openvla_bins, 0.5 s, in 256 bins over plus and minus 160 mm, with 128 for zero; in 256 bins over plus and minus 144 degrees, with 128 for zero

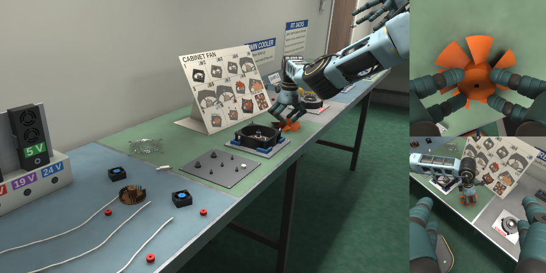R 559 -404 1142, -80 54 26, -2 -47 88, 112, tips 19 -66 131, 19 66 131, -19 66 131, -19 -66 131. L 311 -51 1257, 0 92 39, 94 -13 30, 26, tips 19 20 109, 19 -22 109, -19 -21 109, -19 19 109. Base. Camera 462, 0 -92 -39

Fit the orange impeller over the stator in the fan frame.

128 128 128 128 128 128 255 128 128 128 128 128 128 128 128 128 128 128 128 123 97 108 128 128 128 25 128 128 128 128 129 128 128 129 127 128 128 128 128 128 128
